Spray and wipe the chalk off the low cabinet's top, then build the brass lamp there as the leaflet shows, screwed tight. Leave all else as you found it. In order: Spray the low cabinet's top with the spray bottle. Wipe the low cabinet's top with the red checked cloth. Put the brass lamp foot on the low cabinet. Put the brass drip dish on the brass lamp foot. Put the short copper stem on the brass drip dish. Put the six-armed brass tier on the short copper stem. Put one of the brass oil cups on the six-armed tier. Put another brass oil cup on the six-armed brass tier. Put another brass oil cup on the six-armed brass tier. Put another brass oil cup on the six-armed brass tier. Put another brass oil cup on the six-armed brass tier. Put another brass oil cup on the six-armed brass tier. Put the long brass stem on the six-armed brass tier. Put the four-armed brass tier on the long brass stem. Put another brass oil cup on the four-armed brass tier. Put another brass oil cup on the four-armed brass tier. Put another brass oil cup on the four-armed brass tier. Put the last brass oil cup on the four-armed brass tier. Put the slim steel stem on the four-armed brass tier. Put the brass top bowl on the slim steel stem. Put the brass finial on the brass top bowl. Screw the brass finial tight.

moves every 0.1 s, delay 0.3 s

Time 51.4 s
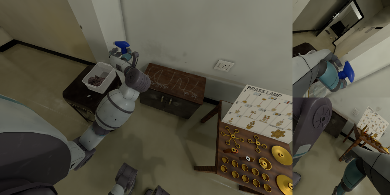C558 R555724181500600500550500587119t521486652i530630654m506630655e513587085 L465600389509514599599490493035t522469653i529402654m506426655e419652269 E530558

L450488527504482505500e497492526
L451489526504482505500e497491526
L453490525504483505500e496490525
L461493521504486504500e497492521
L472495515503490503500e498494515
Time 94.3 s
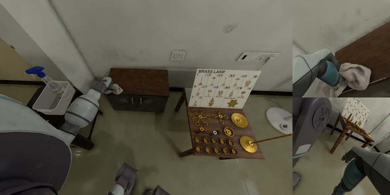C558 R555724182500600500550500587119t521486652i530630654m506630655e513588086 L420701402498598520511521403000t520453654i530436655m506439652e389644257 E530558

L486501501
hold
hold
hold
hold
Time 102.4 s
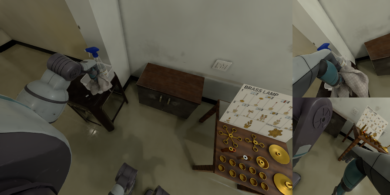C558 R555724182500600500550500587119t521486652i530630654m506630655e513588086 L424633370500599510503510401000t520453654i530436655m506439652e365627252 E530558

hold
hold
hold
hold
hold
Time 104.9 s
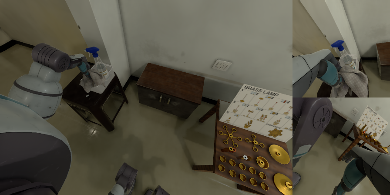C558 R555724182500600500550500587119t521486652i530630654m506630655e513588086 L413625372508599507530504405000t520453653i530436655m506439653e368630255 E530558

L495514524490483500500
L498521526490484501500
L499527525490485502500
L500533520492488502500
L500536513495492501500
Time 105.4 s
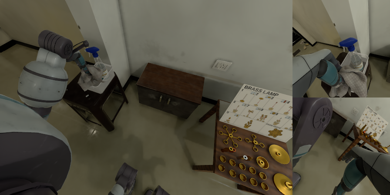C558 R555724182500600500550500587119t521486652i530630654m506630655e513588086 L407628381513599496557489418000t520453653i530437655m506439653e372630271 E530558

L500538506498496500500e506506494
L500539502
L500540500
L500540499
L500540499
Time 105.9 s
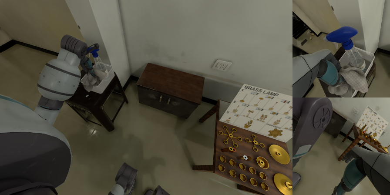C558 R555724182500600500550500587119t521486652i530630654m506630655e513588086 L407645388513598487569482430000t520453653i530437655m506439653e378632280 E530558

L500539499
L500533500
L500526500
L500515500
L500506500e498499498
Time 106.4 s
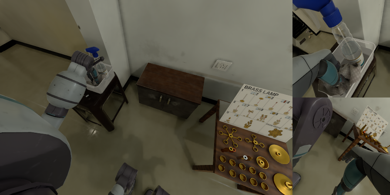C558 R555724182500600500550500587119t521486652i530630654m506630655e513588086 L407664388513598487569482430000t520453653i530437655m506439653e380636272 E530558

hold
hold
hold
Lt506462483i498526487
Lt504475490i499514494m500500499
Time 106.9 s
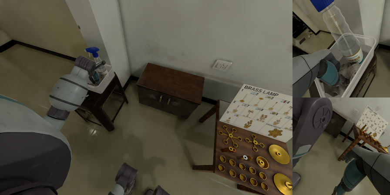C558 R555724182500600500550500587119t521486652i530630654m506630655e513588086 L407670388513598488569482429000t520453653i530437655m506439653e381637270 E530558

Lt502500497i499493499m500485501
Lt501518500i499484499m500476502
Lt501522500i499478500m500478501
Lt501521501i500477499m500484501
Lt500508500i500488500m500494500
Li500497500
L500498500
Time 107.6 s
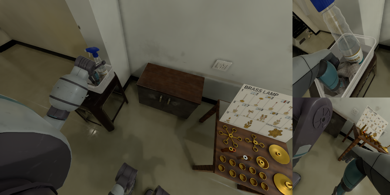C558 R555724182500600500550500587119t521486652i530630654m506630655e513588086 L407670388513598488569482430031t521468653i530418655m506416654e381637270 E530558

L500489500t500502500i500499500m500497500
L500477500
L500461500
L501450499
L501444494500500499500
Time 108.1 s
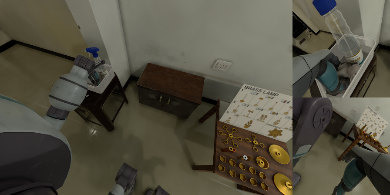C558 R555724182500600500550500587119t521486652i530630654m506630655e513588086 L407667388513598488569482430043t521474653i530411655m506410654e381637270 E530558

L502447486500501497500
L504464469500504492500e495501484
L507483454501506488500e500510460
L509497443501506485500e506517441
L509502441502506485500
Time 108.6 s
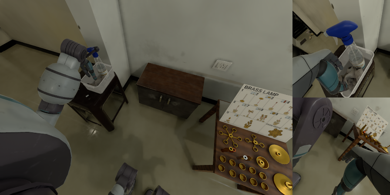C558 R555724182500600500550500587119t521486652i530630654m506630655e513588086 L408643385515598489568481429046t521475653i530409654m506409654e378634275 E530558

L510508442502507485500
L511514444502509487500
L513522447502511489500
L514529451502513492500
L515536456503514495500
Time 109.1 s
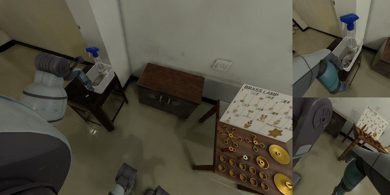C558 R555724182500600500550500587119t521486652i530630654m506630655e513588086 L413642358536593490553470421046t521475653i530409654m506409654e381640248 E530558

L515541461504515498500e500483436
L516545465505515500500e485472443
L516548469505516502500e470463454
L516551473505516503500e477469465
L516552475506516504500e490478472
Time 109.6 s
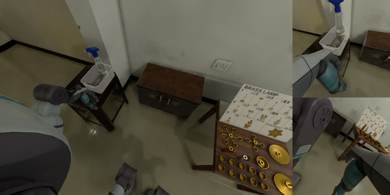C558 R555724182500600500550500587119t521486652i530630654m506630655e513588086 L420658335541590485530471409046t521475653i530409654m506409654e387638214 E530558

L516552475506516505500e500486474
L514551473507517506500e501487477
L512550471507518506500
L509549469507518506500
L507547466507517507500
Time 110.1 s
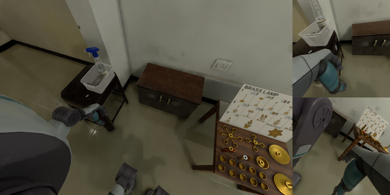C558 R555724182500600500550500587119t521486652i530630654m506630655e513588086 L428683322530594484505481402046t521475653i530409654m506409654e379625196 E530558

L505544464507517507500
L502541461507517507500
L499538460508518506500
L497536457508517506500
L496532458507516506500
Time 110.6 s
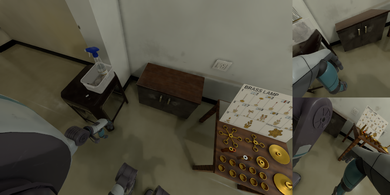C558 R555724182500600500550500587119t521486652i530630654m506630655e513588086 L431707306514598489477492403046t521475653i530409654m506409654e377617187 E530558

L496525464505513505500
L496517474504510504500
L497509486
L499504495501502501500
hold
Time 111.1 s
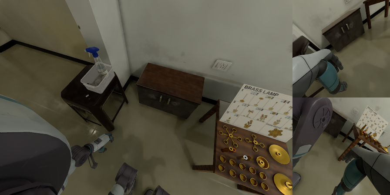C558 R555724182500600500550500587119t521486652i530630654m506630655e513588086 L429722287501600499452499412046t521475653i530409654m506409654e370607181 E530558

hold
L500500500
E492500
E468500
E434500
E402500
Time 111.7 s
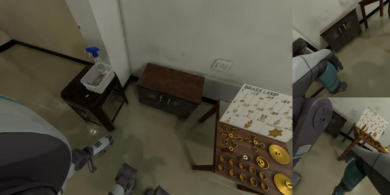C558 R555724182500600500550500587119t521486652i530630654m506630655e513588086 L429724285500600500450500414046t521475653i530409654m506409654e369605181 E530558

E383500
E385500
E407500
E442500
hold
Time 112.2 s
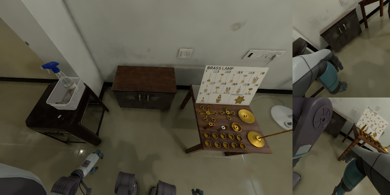C558 R571724206500600500514500599119t521486652i530630654m506630655e568588102 L416724255500600500485500401046t521475653i530409654m506409654e399605136 E508558

hold
hold
hold
hold
hold
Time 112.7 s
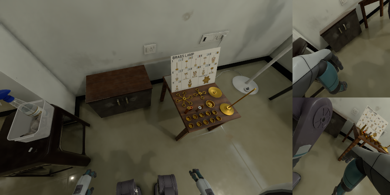C558 R576724226500600500488500599119t521486652i530630654m506630655e601588124 L413724233500600500512500401046t521475653i530409654m506409654e428605114 E493558

hold
Ri498500500m500488500
Ri495500500m500458491
Ri493500499m501433464
Ri494500499m502440445
Rm501467454
Rm501491473
Rm501498489
hold
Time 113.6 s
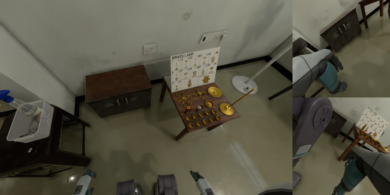C558 R576724226500600500488500599090t521486652i524629653m507564622e601588125 L413724233500600500512500401046t521475653i530409654m506409654e428605114 E493558

hold
hold
hold
hold
hold
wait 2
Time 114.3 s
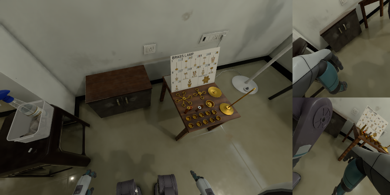C558 R576724226500600500488500599086t521486652i522629653m508554593e601588125 L413724233500600500512500401046t521475653i530409654m506409654e428605114 E493558

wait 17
R507494507502502504500t500502500i499491502
R514487516503504508500t500505501i499488502
R523480524505506511500t500508501i500486501
R526477528506507513500t500509501i500488500
R530475532507508515500t500510500i500489500
R531474534508509516500t500511500i500490498
R532473535508509516500t500511500i501489493
R533473534507509517500t500511500i502490487
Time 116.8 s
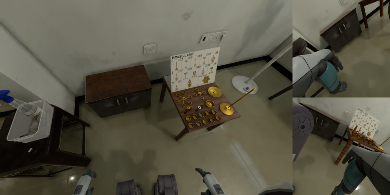C558 R583717235487599506496493600070t522494653i522613654m508554593e612584129 L413724233500600500512500401046t521475653i530409654m506409654e428605114 E493558

R533474535507509517500t500510497i503490484
R533475536507509517500t501511490i502491488
R533475536507509516500t502511483i502491494
R533474537507509516500t502509483i501497498
R533475537506509516500t501508489i500497499
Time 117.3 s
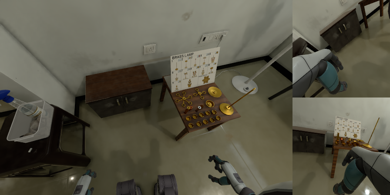C558 R599703253462590522515482597044t522511653i524595642m508554593e632577140 L413724233500600500512500401046t521475653i530409654m506409654e428605114 E493558

R533476537506509517500t500504496
R534476538506509517500t500503499
R534476538506509517500
R533476538506509517500t500502499
R533476538506509517500i500499500e510506519
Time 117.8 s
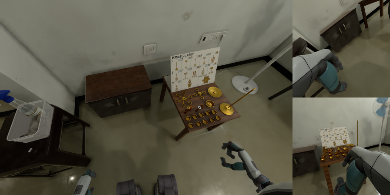C558 R614690272443573538535479591025t524526634i525587635m508554593e644573153 L413724233500600500512500401046t521475653i530409654m506409654e428605114 E493558

R534477539505509516500t501505499i501495499m500500497
R534477539505509516500t500502500i500500501m500500499
R533478539504508516500t500504499i500497499m500500499
R533479539504508517500t500500501i500503501m500500502
R534479540504508517500i500502500m500500501
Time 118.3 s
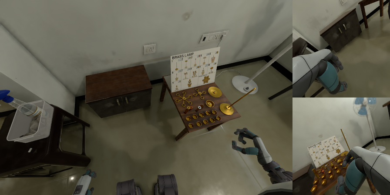C558 R631676291432550554554484583021t524529633i525586635m508554593e652574165 L413724233500600500512500401046t521475653i530409654m506409654e428605114 E493558

R534479540504508516500
R533479540503508516500
R533480540503508516500
R532480540503508516500
R531482538503507515500
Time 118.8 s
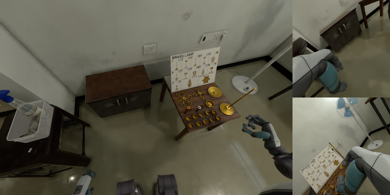C558 R648664312429525566567496574020t524530633i525587635m508554593e658576178 L413724233500600500512500401046t521475653i530409654m506409654e428605114 E493558

R525485531502505512500
R518490522501504509500
R509496511
R503499503
R500500500500501500500
